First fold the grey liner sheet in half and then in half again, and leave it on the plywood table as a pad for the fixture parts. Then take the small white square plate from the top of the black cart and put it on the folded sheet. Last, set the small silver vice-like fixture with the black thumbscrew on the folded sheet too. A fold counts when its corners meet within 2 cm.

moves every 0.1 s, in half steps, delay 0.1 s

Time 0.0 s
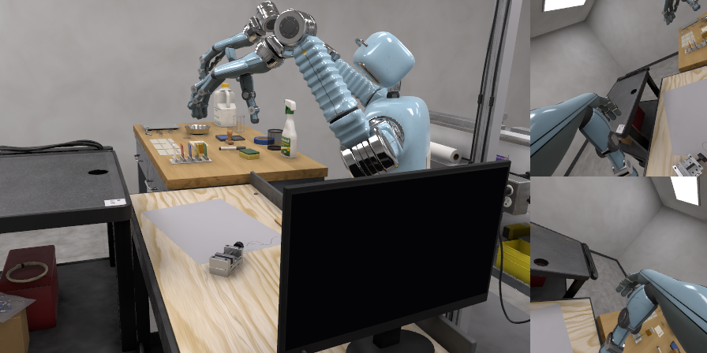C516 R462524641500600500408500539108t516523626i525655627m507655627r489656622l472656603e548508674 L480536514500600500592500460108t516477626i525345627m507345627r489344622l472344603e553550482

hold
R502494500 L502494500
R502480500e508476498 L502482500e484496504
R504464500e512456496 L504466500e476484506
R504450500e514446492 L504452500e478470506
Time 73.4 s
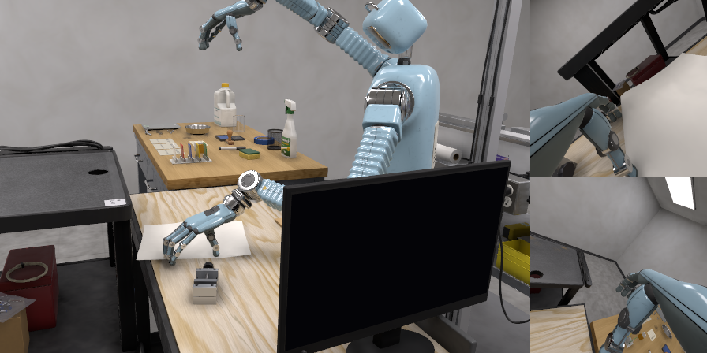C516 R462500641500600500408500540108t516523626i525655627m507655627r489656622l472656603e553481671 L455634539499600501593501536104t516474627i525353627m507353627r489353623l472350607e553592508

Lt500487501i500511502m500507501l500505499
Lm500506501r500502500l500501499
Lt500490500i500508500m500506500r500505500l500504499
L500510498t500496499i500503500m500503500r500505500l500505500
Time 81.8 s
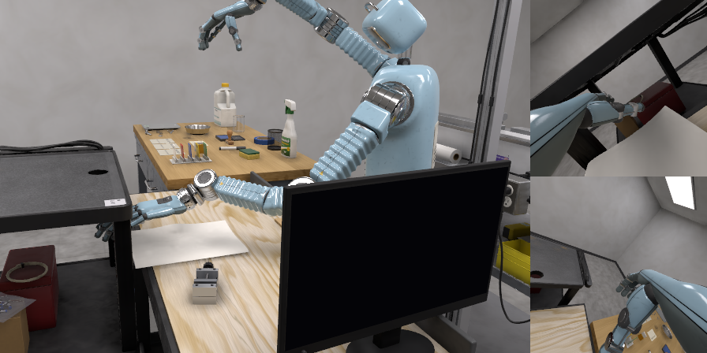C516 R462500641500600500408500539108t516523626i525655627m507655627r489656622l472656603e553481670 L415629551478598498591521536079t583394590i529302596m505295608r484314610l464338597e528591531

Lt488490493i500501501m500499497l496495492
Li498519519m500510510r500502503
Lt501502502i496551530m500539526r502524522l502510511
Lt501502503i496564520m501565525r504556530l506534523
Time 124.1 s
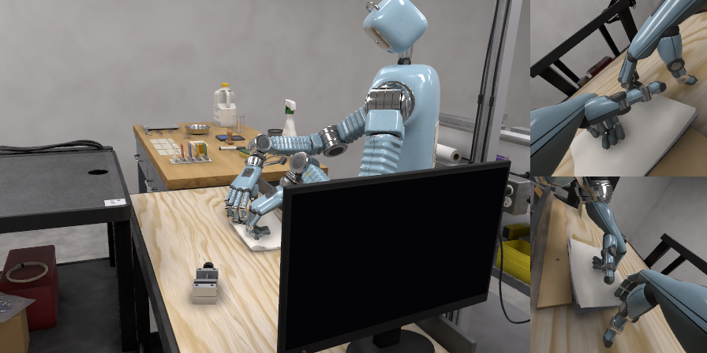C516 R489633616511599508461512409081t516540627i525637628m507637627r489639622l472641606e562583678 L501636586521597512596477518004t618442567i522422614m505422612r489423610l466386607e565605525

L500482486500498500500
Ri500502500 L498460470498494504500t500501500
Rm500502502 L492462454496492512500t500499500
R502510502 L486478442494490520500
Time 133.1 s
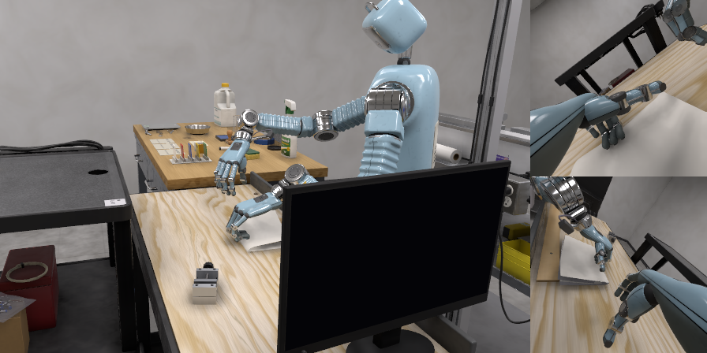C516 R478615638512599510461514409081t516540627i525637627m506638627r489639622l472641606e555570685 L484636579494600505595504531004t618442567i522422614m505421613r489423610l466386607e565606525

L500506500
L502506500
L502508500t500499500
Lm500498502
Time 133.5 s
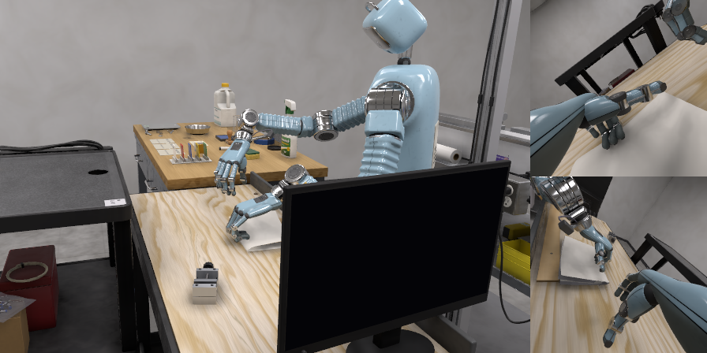C516 R478615638512599510461514409081t516540627i525637627m506638627r489639622l472641606e555570685 L484637579494600505595504531005t618443566i522422614m505422613r489423610l466386607e565606525

Lm501497503
Lt500501500m501497504
Lm500496504
Lm499498503
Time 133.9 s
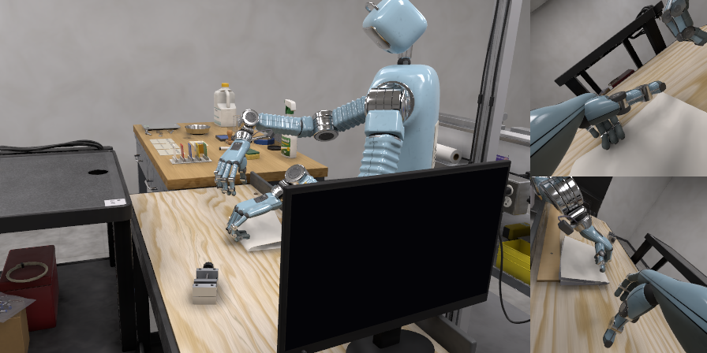C516 R478615638512599510461514409081t516540627i525637627m506638627r489639622l472641606e555570685 L484637579493600505595505530005t618442567i522421614m506420614r489424609l466386607e565606526

Lt500499500m500500501
L502506496m500501500
L502490496m500501499
L504470498502500496500t500501500
L504456500
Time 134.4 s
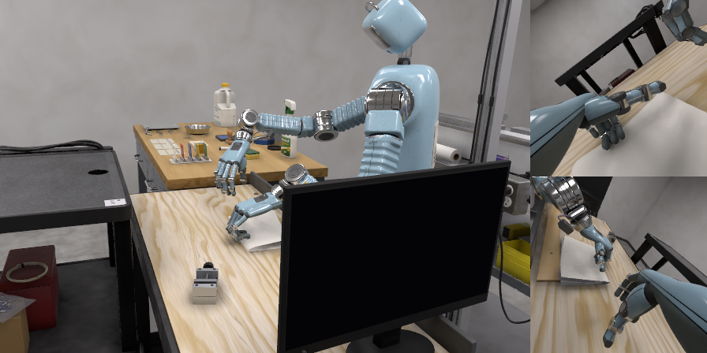C516 R478615638512599510461514409081t516540627i525637627m506638627r489639622l472641606e555570685 L484636579494600505595504531005t618442567i522421614m506420615r489424609l466386607e565606526

L502460500
L500476500t500499500
hold
hold
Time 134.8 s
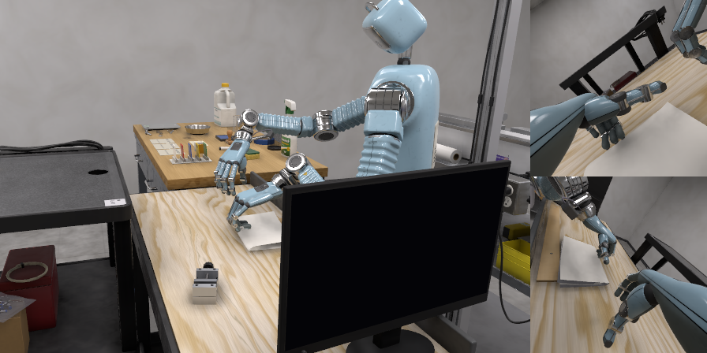C516 R478615638512599510461514409081t516540627i525637627m506638627r489639622l472641606e555570685 L485628579495600506595503530006t618443566i522421614m506420614r489423609l466386607e563605526

Lt500501500
hold
Lt500501500
Lt500499500
L500496500
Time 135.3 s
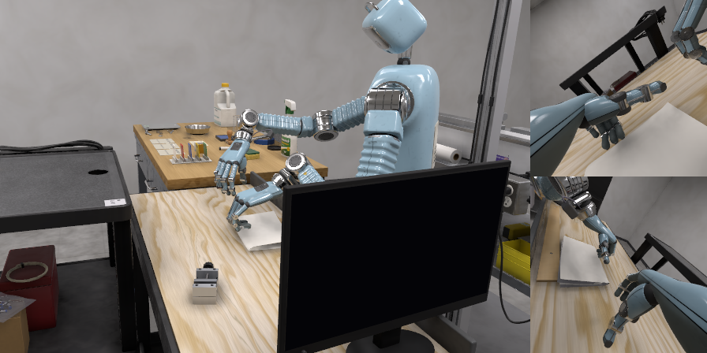C516 R478615638512599510461514409081t516540627i525637627m506638627r489639622l472641606e555570685 L485628579495600506595503530006t618443566i522421614m506420614r489423609l466386607e563606526

L502492502500500502500
L502492504t500501500
hold
Lt500501500
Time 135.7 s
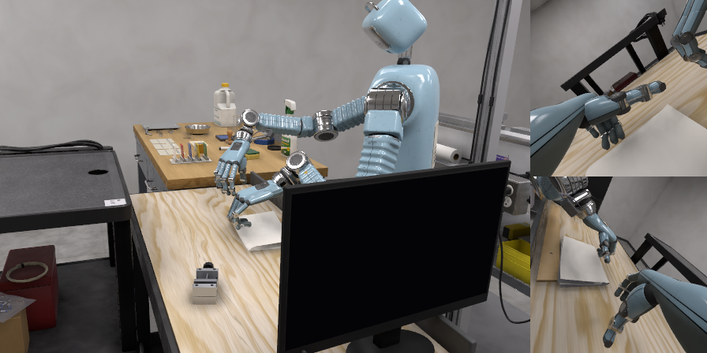C516 R478615638512599510461514409081t516540627i525637627m506638627r489639622l472641606e555570685 L485627579494600506595504530005t618442567i522421614m506420614r489423609l466386607e563606527

Lt500499500
hold
R498498514 L500498516498502500500
R494498536 L500498544496506500500t500501500
R490496550 L500500562496508498500
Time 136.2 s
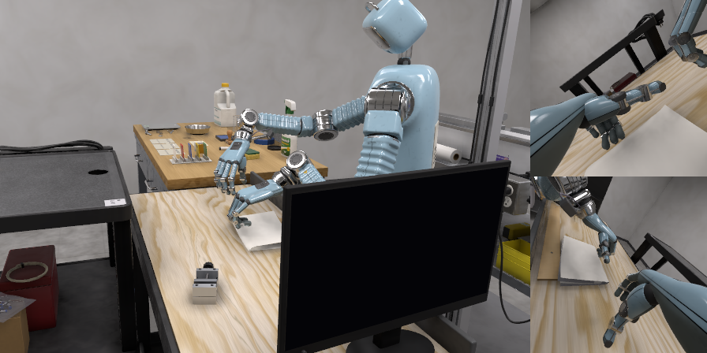C516 R477615640512599510461514409081t516540627i525637627m506638627r489639622l472641606e555569685 L485627582495600505596504529005t618442567i522421614m506420614r489423609l466386607e562606528

R490496554 L500500568494508498500t500501500
R490496550 L500500566494510498500t500499500
R492496548 L500500564494510498500e470502544
R492498542 L500512556496506498500e478502538
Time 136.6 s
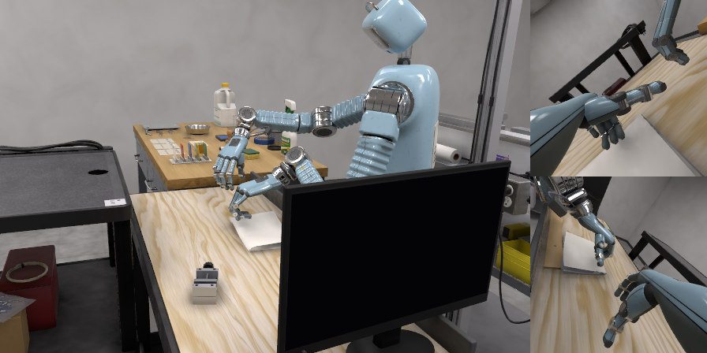C516 R475615651512599510461514409081t516540627i525637627m506638627r489639622l472641606e554566686 L485627596496600500597503522005t618443567i522421614m506420614r489423609l466386607e557608539

R494498534 L498532546t500501500e492504530
R496498520 L496540528500502500500
R498498508 L498538512
L500526502t500499500
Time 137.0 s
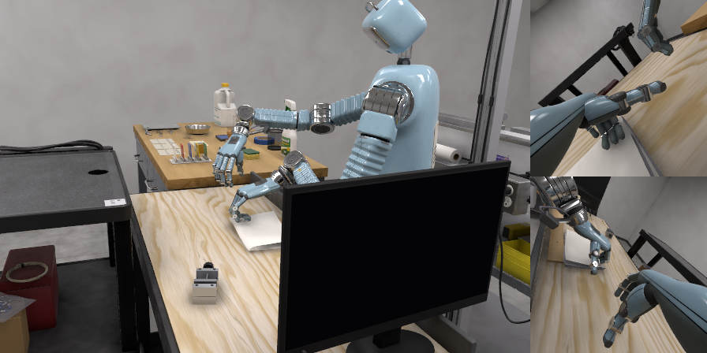C516 R474614658512599510461514409081t516540627i525637627m506638627r489639622l472641606e553563687 L484634605497600499598503520006t618443567i522421614m506420614r489423609l466386607e554609546

hold
hold
Lt500501500
hold
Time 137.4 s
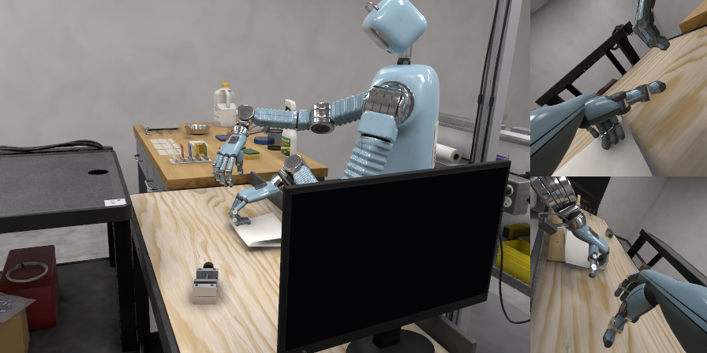C516 R474614658512599510461514409081t516540627i525637627m506638627r489639622l472641606e552563687 L484636605497600499598504520005t618442567i522421614m506420614r489423609l466386607e555609546

hold
Lt500499500
L500504500
L500506500
Lt500501500
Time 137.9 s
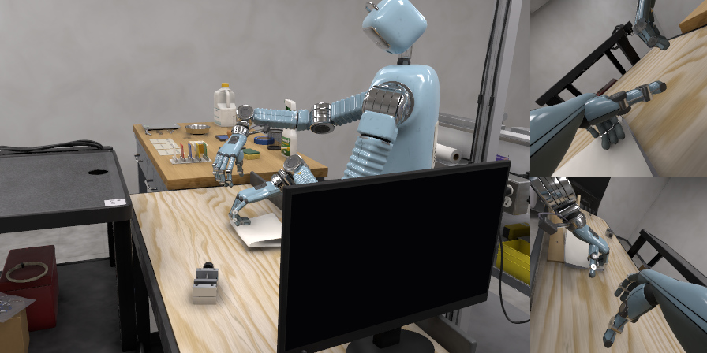C516 R474614658512599510461514409081t516540627i525637627m506638627r489639622l472641606e552563687 L484636605497600499598504520005t618442567i522421614m506420614r489423609l466386607e555609545

L502506500
hold
Lt500499500
hold
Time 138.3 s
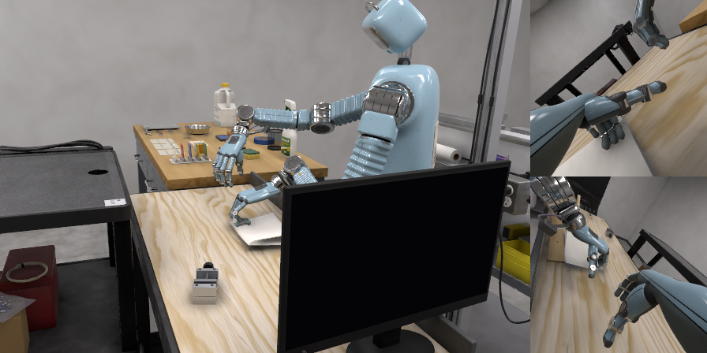C516 R474614658512599510461514409081t516540627i525637627m506638627r489639622l472641606e552563687 L484636605496600499598504520006t618443566i522421614m506420614r489423609l466386607e555609545

hold
Lt500501500
hold
L500496498
L500470490t500499500
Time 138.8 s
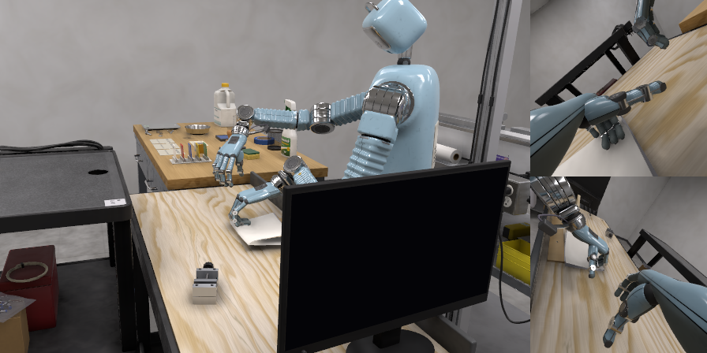C516 R474614658512599510461514409081t516540627i525637627m506638627r489639622l472641606e552563687 L484636605496600499598504520006t618443566i522421614m506420614r489423609l466386607e555609546

L496446478502498500500
L490444460502496500500
L486454444t500501500
L488464442500496500500e492488462
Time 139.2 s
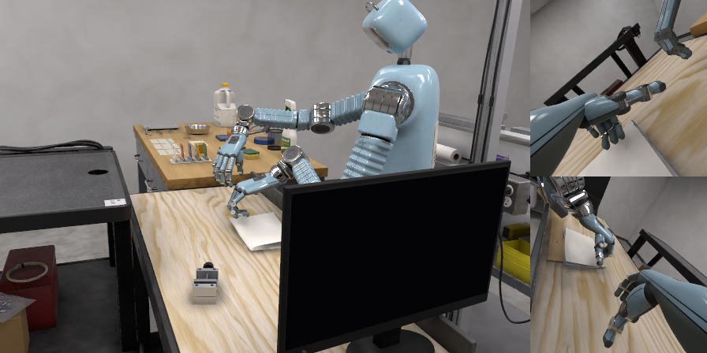C516 R474614658512599510461514409081t516540627i525637627m506638627r489639622l472641606e552563687 L483626598497600500598503522005t618442567i522421614m506420614r489423609l466386607e554608543

L494480468t500501500
L498494492t500499500
hold
hold
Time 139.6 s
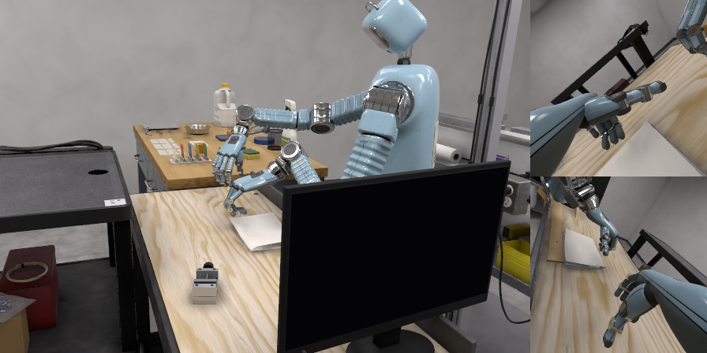C516 R474614658512599510461514409081t516540627i525637627m506638627r489639622l472641606e552563687 L482623592497600500597503523005t618443567i522421614m506420614r489423609l466386607e553607538

Lt500501500
L500498498
L498492492t500501500
L496486484t500499500
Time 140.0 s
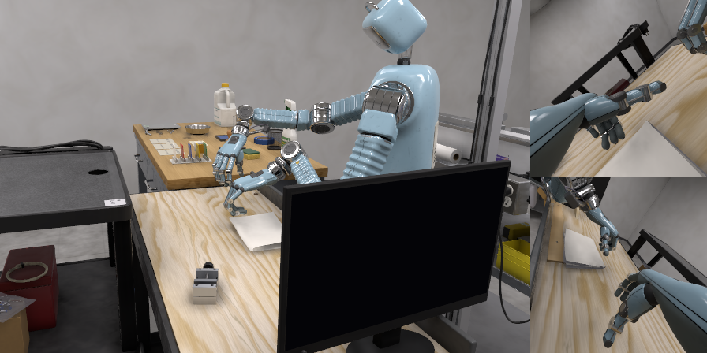C516 R474614658512599510461514409081t516540627i525637627m506638627r489639622l472641606e552563687 L481622592497600500597503523006t618443566i522421614m506420614r489423609l466386607e553607538

L498488486498498500500
hold
L500500500500500500500t500501500
hold
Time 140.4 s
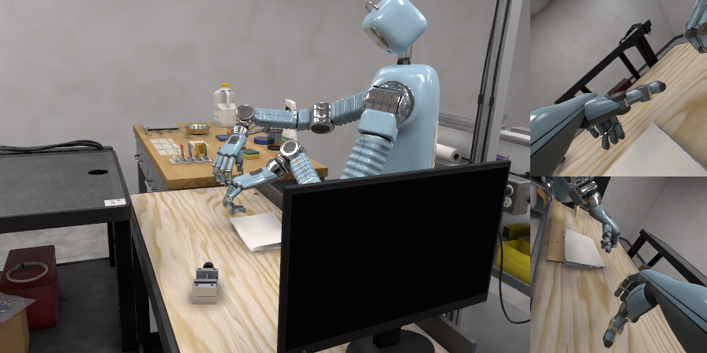C516 R474614658512599510461514409081t516540627i525637627m506638627r489639622l472641606e552563687 L481620590497600499597503524005t618442567i522421614m506420614r489423609l466386607e552606537

hold
Lt500499500
Lt496504510i500492506m500498502r499499500
Lt478516534i500472515m500483510r499503497l501505500
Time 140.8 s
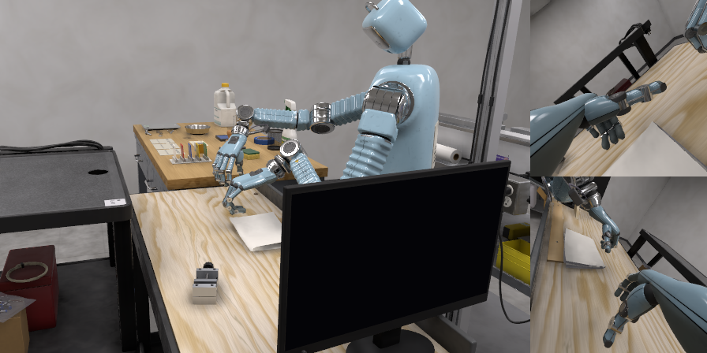C516 R474614658512599510461514409081t516540627i525637627m506638627r489639622l472641606e552563687 L481621590497600499597503523006t618443567i522421614m506420614r489423609l466386607e552606537

Lt449526551i502448517m500458516r498509485l505526495
Lt420527549i504437508m502447513r498508474l510544479
Lt424521528i504452499m503453505r501509470l511545463
Lt451510509i502473495m503470499r501503481l511527466
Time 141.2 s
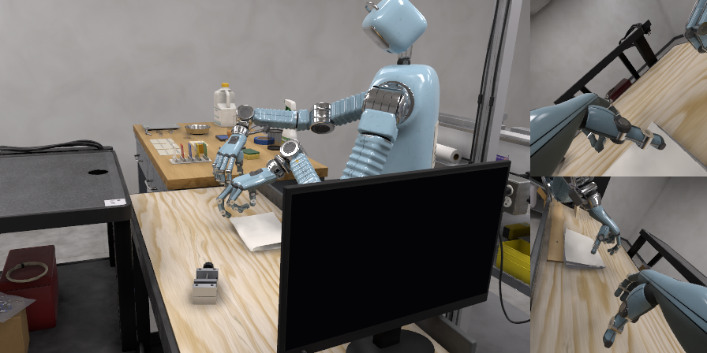C516 R474614658512599510461514409081t516540627i525637627m506638627r489639622l472641606e552563687 L481621590497600499597503523086t555470624i524362632m506373631r486434588l470423595e552606537

Lt479505500i501490497m502479496r501502492l506509479
Lt490502499m500487497r500501497l502502494
Lt493501499l502499495
Lr500501498l502499496
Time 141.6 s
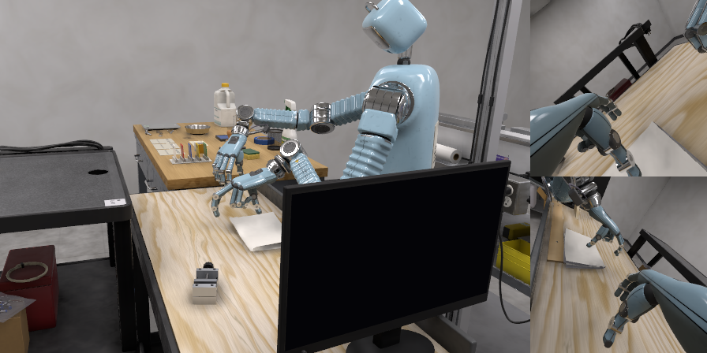C516 R474614658512599510461514409081t516540627i525637627m506638627r489639622l472641606e552563687 L481621590497600499597503523108t520478627i526345628m508346628r488436574l477439568e552606537

Lt503497501i499502500m499505500r501501498l503500497
Lt508493502i500507502m500511502r501501500
Lt508494502i502511504
Lt508496501i504511504m502511502
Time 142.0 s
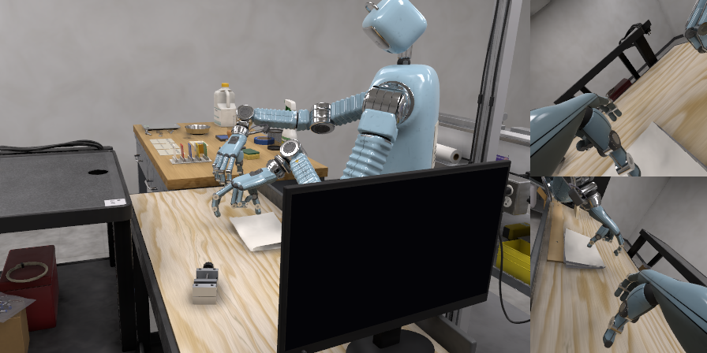C516 R474614658512599510461514409081t516540627i525637627m506638627r489639622l472641606e552563687 L481621590497600499597503523106t522474628i525349629m507352628r489437571l478440565e552606537

Lt508497500i504511503m501511501
Lt508497500i503511502m500511501r501500501
Lt508497500i502511502m499510500
Lt508495500i500511502m499510500
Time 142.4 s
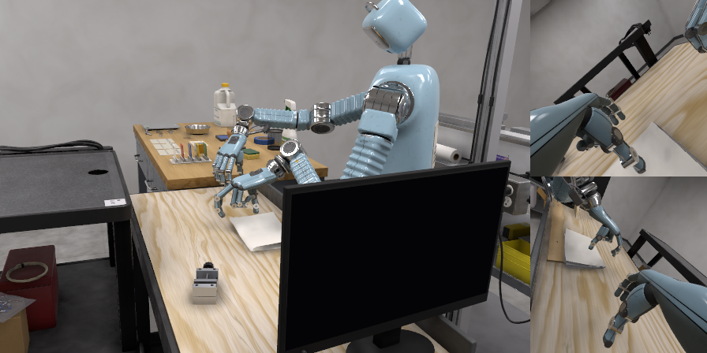C516 R474614658512599510461514409081t516540627i525637627m506638627r489639622l472641606e552563687 L481621590497600499597503523089t532470628i530363633m508365630r490437571l479440565e552606537

Lt508495500i499511501m500510500
Lt507498499i498511501m500510500
Lt507498498i498511500m500510499
Lt507498498i498511500m499510499
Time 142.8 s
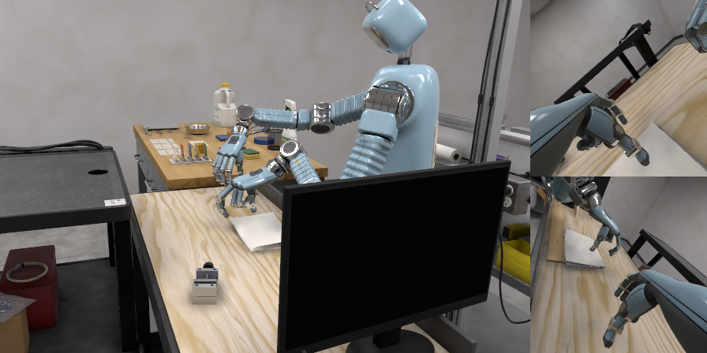C516 R474614658512599510461514409081t516540627i525637627m506638627r489639622l472641606e552563687 L481621590497600499597503523072t541466628i529377634m508378630r490437572l479440565e552606537

Lt507498498i498510500m499510499
L500498498t507496498i498510499m499510498
L488482484500498502500t507496498i498510499m500510498
L474462466498498504500t507496497i499510498m500509497
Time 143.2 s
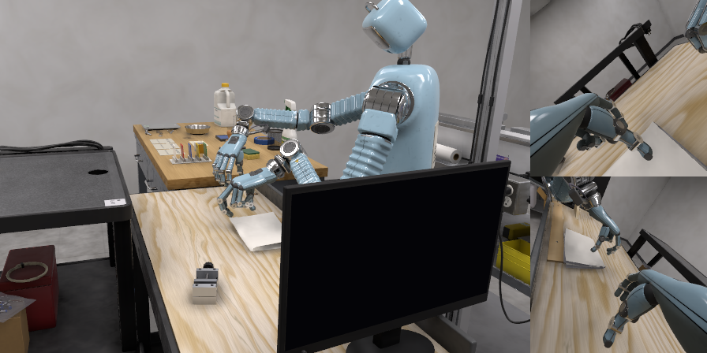C516 R474614658512599510461514409081t516540627i525637627m506638627r489639622l472641606e552563687 L481620589497600499597503524056t550463625i526390634m507390628r490437572l479440565e552606537

L466446452498498506500t507496497i499510498m500509497
L460438444498496506500t506495497i499508498m499509497
L458436442498496506500t506493497i499506498m499508498e466474470
L456436440498496506500t506492498i499504498m499507499e466472468
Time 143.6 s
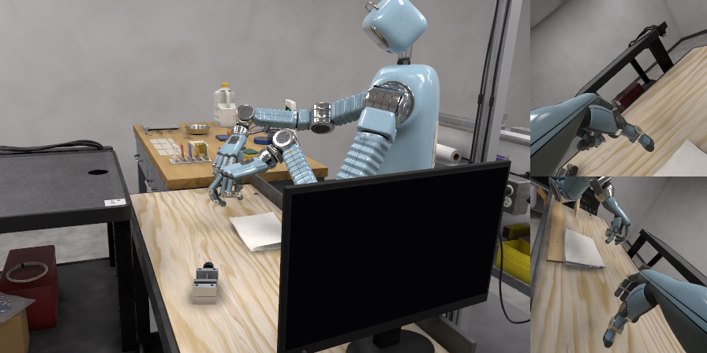C516 R474614658512599510461514409081t516540627i525637627m506638627r489639622l472641606e552563687 L472608578493600498596508526040t558458622i525402631m506402624r490437572l479440565e547603533

L454440438498496506500t506494498i499503498m500507499e472472470
L454444436498496506500t506497497i499502498e476472470
L450450434498496508500t506499497i500502498e480474468
L446456432498494508500t506499497i500502498e484474468
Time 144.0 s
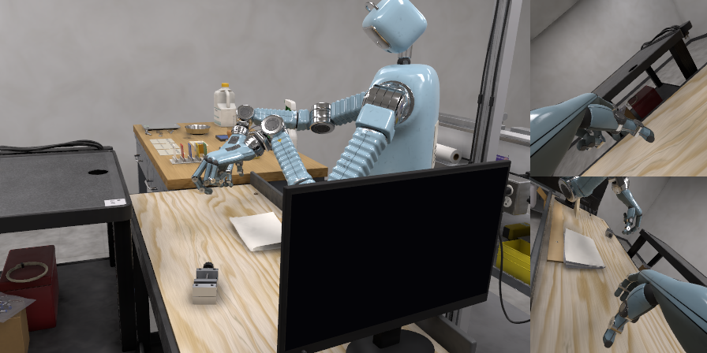C516 R474614658512599510461514409081t516540627i525637627m506638627r489639622l472641606e552563687 L461595564488599497595512528027t566451619i524406629m506409623r490437572l479440565e541596526

L446460430496494508500t506500497i500502498
L444462430496496508500t506500497i500502498
L444466428498496508500t506500497i500502498
L444466428498494508500t506500497i500502498
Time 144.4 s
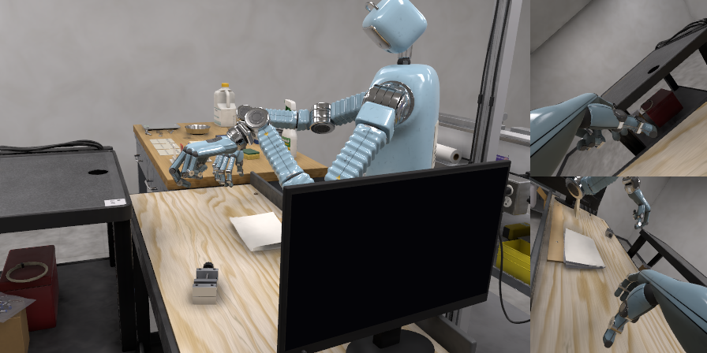C516 R474614658512599510461514409081t516540627i525637627m506638627r489639622l472641606e552563687 L449586549484598494593517531025t573450615i524408626m506410623r490437572l479440565e537590519

L442468430498494508500t506499496i499502498
L442468430498496506500t505499496i499501498
L438474432496496506500t505499496e482470480
L432482434496496508500t505499496e482472486
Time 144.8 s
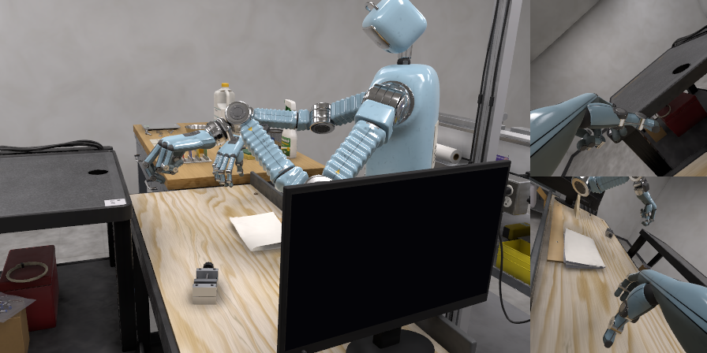C516 R474614658512599510461514409081t516540627i525637627m506638627r489639622l472641606e552563687 L435579533480598492591521534023t580450610i523410624m506410623r490437572l479440565e534585515

L428490438498496508500t505499496e480476496
L424498442498498508500t505499496
L424506450498500506500t505499496
L428510456496500506500t505500496
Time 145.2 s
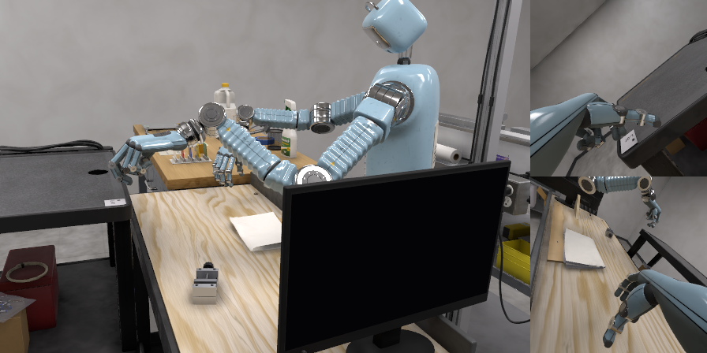C516 R474614658512599510461514409081t516540627i525637627m506638627r489639622l472641606e553563687 L419577519476597491590526536022t587448605i523410623m506410623r490437572l479440565e528578513

L440510466496500506500t505500496
L454508474498500506500t505500495
L474504484t505499495
Lt505499495
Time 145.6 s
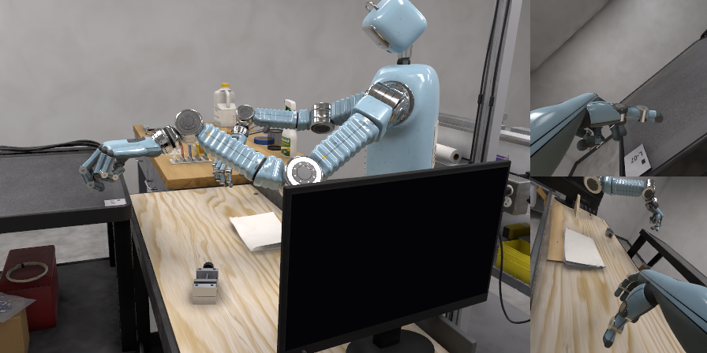C516 R474614658512599510461514409081t516540627i525637627m506638627r489639622l472641606e553563687 L406579512473596490589529536022t593448600i523410623m506410623r490437572l479440565e522574516

L500502502t505499495
Lt504499495
Lt504499495
Lt504499495
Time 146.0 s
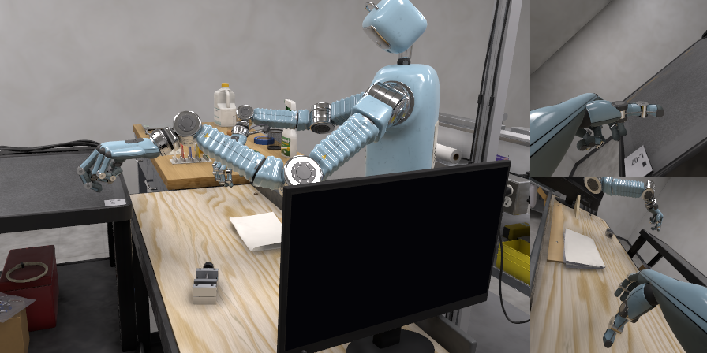C516 R474614658512599510461514409081t516540627i525637627m506638627r489639622l472641606e552563686 L406579511473596489589529536020t599447594i523410623m506410623r490437572l479440565e522573516

L500504500t504499495
L496514500504502502500t503499496
L492522500508504502500t502499497
L492526498508504502500t500498498
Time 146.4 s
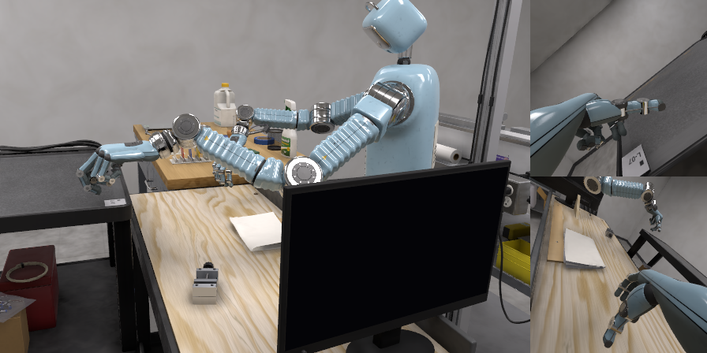C516 R474614658512599510461514409081t516540627i525637627m506638627r489639622l472641606e552563686 L405581511472596492589529535017t605444590i523410623m506410623r490437572l479440565e522574516

L496526498506502502500t500495500
L498526500t501498501
L500518500t500498501
Lt500498501
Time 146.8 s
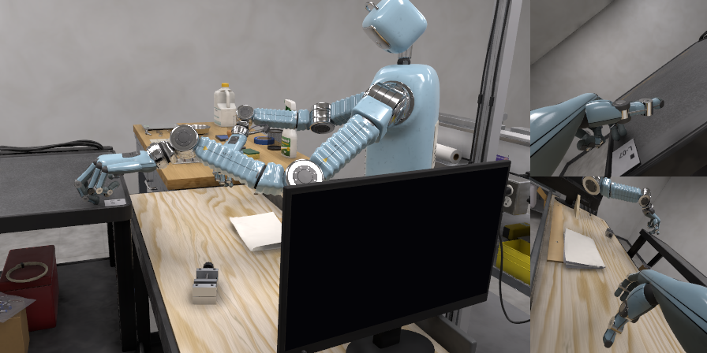C516 R474614657512599510461514409081t516540627i525637627m506638627r489639622l472641606e552563686 L404587511471596495589529535014t605441589i523410623m506410623r490437572l479440565e523576517

L502502500
Lt500498500
Lt500498500
Lt500498500
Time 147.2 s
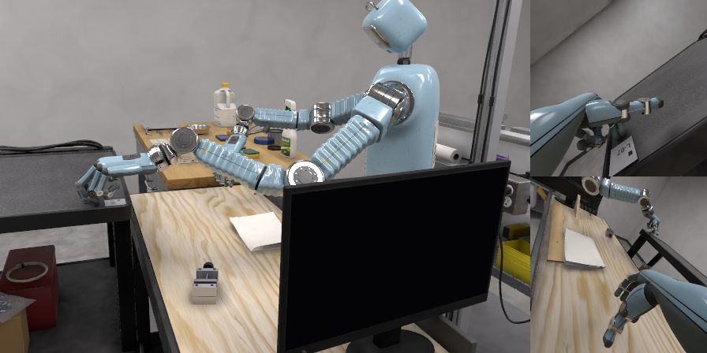C516 R474614658512599510461514409081t516540627i525637627m506638627r489639622l472641606e552563686 L404588511471596495589529535012t605439589i523410623m506410623r490437572l479440565e524576517

L500500500t500498500
L500502500
L502504502t499498500
L502504502t499498500
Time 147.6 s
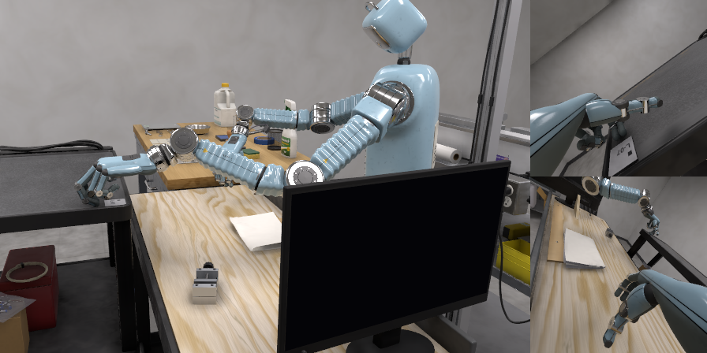C516 R474614658512599510461514409081t516540627i525637627m506638627r489639622l472641606e552563686 L404588511471596495589529535010t605437589i523410623m506410623r490437572l479440565e523576517

Lt500498500
Lt500498500i501501499m499501500
Lt500498500
Lm499502500
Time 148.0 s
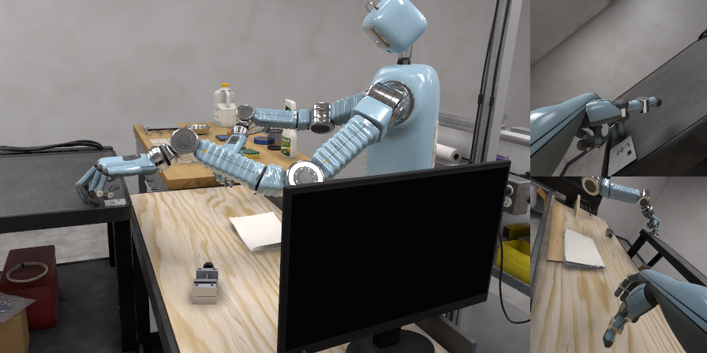C516 R474614658512599510461514409081t516540627i525637627m506638627r489639622l472641606e552563686 L404588511471595495589529535008t604434590i524410623m506410623r490437572l479440565e524577517

Lt499498500m500502500
L506502500
L510502502t499498500
L512502504t500498500m501500501
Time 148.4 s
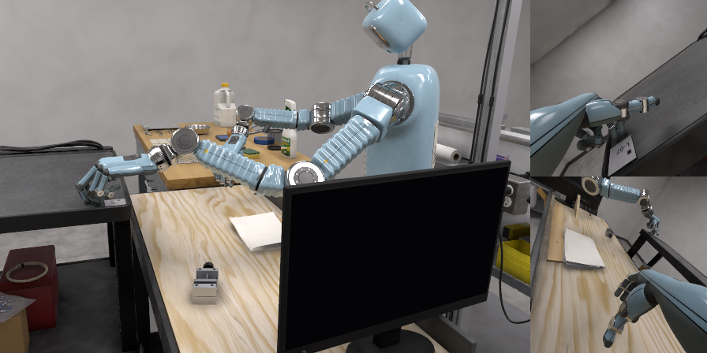C516 R474614658512599510461514409081t516540627i525637627m506638627r489639622l472641606e552563687 L404588512471596495589529535004t603432590i524411622m505411622r490437572l479440565e524577517

L510502504t500498500m501499501
L510502504t500498500m501498501
L510502504m501498501
L508502504t500501500m500498501
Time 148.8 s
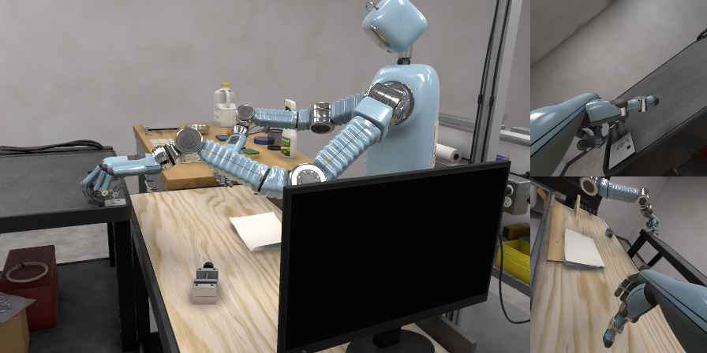C516 R474614658512599510461514409081t516540627i525637627m506638627r489639622l472641606e552563686 L407588513471595495589529535003t603430590i524411622m506409623r490437572l479440565e525578517

L506502502t500502500i499500501m499500501
Lm499502500
Lm499504499
Lt500499500m500505499
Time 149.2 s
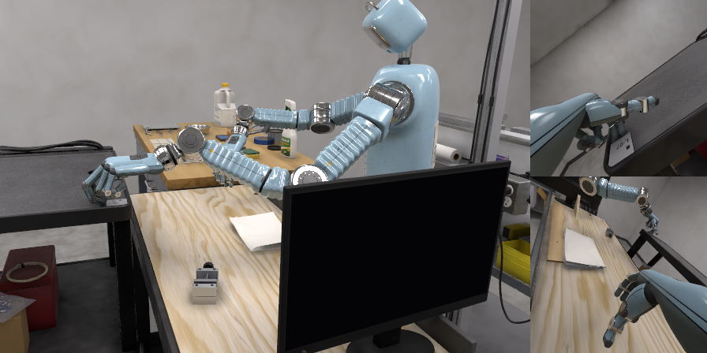C516 R474614658512599510461514409081t516540627i525637627m506638627r489639622l472641606e552563686 L407588513471595495589529535005t603431590i523411623m506409623r490437572l480439565e526579516

Lt500498500m500505498
Li501499499
Lm500501500
L502502500t500501500i501499499m500498501
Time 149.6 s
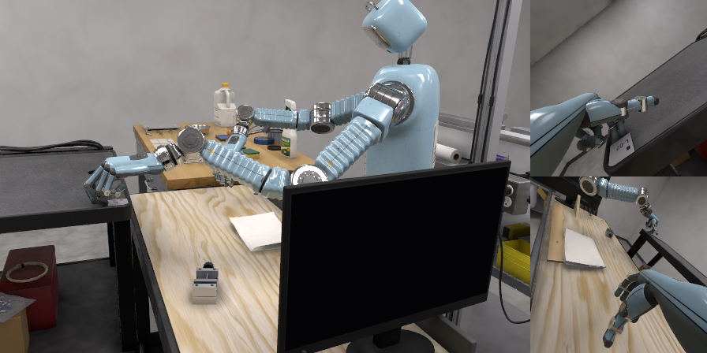C516 R474614658512599510461514409081t516540627i525637627m506638627r489639622l472641606e552563686 L407588513471596495589529535001t603430590i524410623m506413622r490437572l479440565e526579516

L504500502m500495502
L506500502t500501500i499500500m500493503
Lt499498500m500492503
L502502500i499501501m501494503
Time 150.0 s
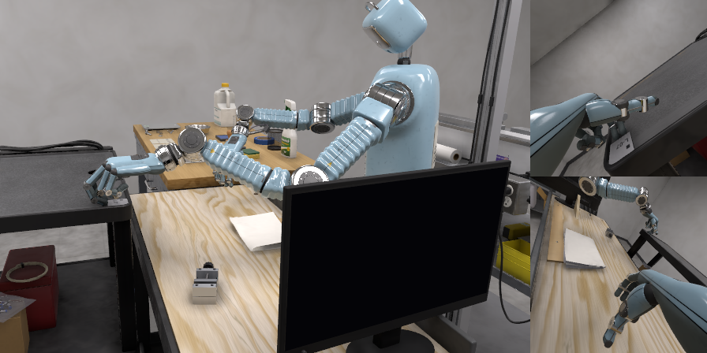C516 R474614658512599510461514409081t516540627i525637627m506638627r489639622l472641606e552563686 L408588513471596495589529535005t603430589i524410622m506408623r490437572l479440565e527579516

L502502500m501498502
Lt500498500m501504500
Lt500499500i501501500m500507499
Lt500501500m499507498
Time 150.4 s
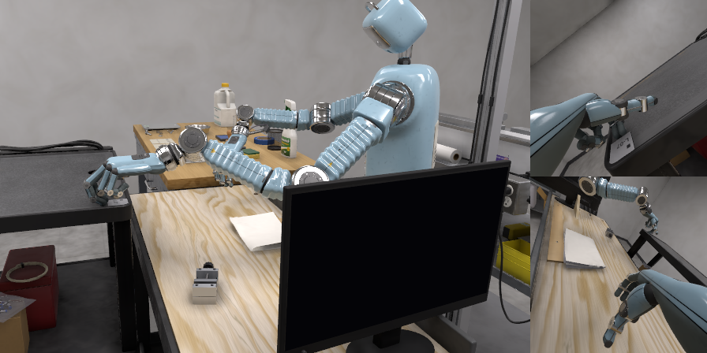C516 R474614658512599510461514409081t516540627i525637627m506638627r489639622l472641606e552563686 L408588513471595495589529535003t602428590i523410623m507406624r490437572l480439564e527579516

Lt501503500i501501500m499508497
L504502502t500500501i500501499m499507496
L506502504498498500500t499498500i499501499
L506502504496498500500t500499500i499501499
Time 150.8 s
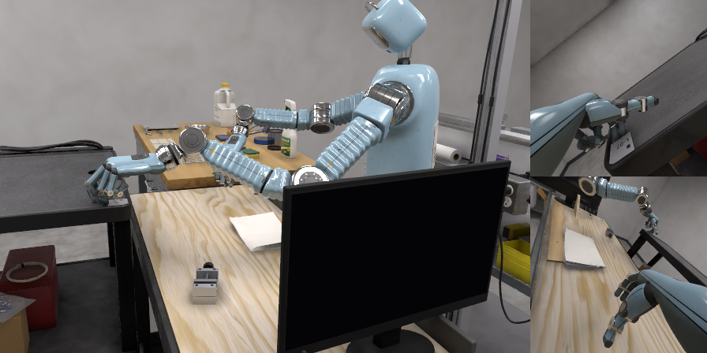C516 R473614657512599510461514409081t516540627i525637627m506638627r489639622l472641606e552563686 L408588513471595495589529535002t603429590i524411623m506411623r490437572l480439564e527579516

L506500504t500499500m499505497
L506498504498500498500t500498500i499501500m499504497
L506494504t500501500
L506490502t501504500i499500501m501504497
